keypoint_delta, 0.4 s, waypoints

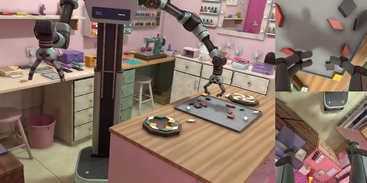R -397 388 1197, 0 100 0, 100 0 8, 126, tips 0 -75 146, 12 74 147, -12 74 147. L 550 566 1648, 1 100 0, -90 1 43, 40, tips 0 29 129, 12 -28 131, -12 -28 131. Base. Camera 629, 3 33 94, 100 -8 0

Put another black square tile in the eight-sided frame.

R501499501500501500500501500t500500500i500500500m500500500 L501500500495501503503501499t500500500i500500501m500501500 B525483572
